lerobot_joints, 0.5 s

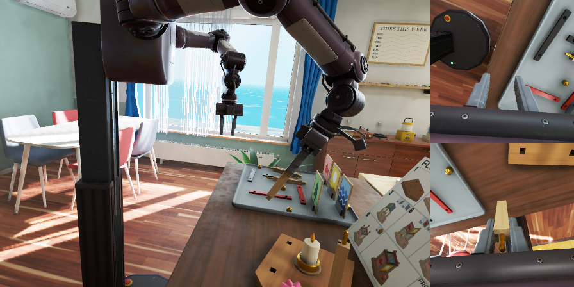R joints 97 36 -127 69 -73 41 -29, 483 -271 211, -38 24 -89, -53 -85 0, 20. L joints 98 36 -116 123 -68 -6 84, 360 119 218, 1 -1 -100, 100 1 1, 36. Torso joints 939. Base. Camera 206 -867 422, 11 96 -25, 99 -9 7
{"right_j1.pos": 97.2, "right_j2.pos": 36.3, "right_j3.pos": -127.3, "right_j4.pos": 69.3, "right_j5.pos": -73.2, "right_j6.pos": 40.7, "right_j7.pos": -29.0, "right_grip.pos": 18, "left_j1.pos": 98.2, "left_j2.pos": 36.3, "left_j3.pos": -115.7, "left_j4.pos": 122.7, "left_j5.pos": -67.9, "left_j6.pos": -5.9, "left_j7.pos": 84.3, "left_grip.pos": 33, "t1.pos": 939.4, "forward.pos": 0.0, "left.pos": 0.0, "turn_left.pos": 0.0}

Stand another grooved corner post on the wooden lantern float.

{"right_j1.pos": 99.0, "right_j2.pos": 33.4, "right_j3.pos": -134.1, "right_j4.pos": 67.2, "right_j5.pos": -68.4, "right_j6.pos": 27.3, "right_j7.pos": -66.8, "right_grip.pos": 8, "left_j1.pos": 98.1, "left_j2.pos": 36.2, "left_j3.pos": -115.9, "left_j4.pos": 122.6, "left_j5.pos": -68.1, "left_j6.pos": -5.9, "left_j7.pos": 84.2, "left_grip.pos": 33, "t1.pos": 940.6, "forward.pos": -0.1, "left.pos": 0.1, "turn_left.pos": 0.0}
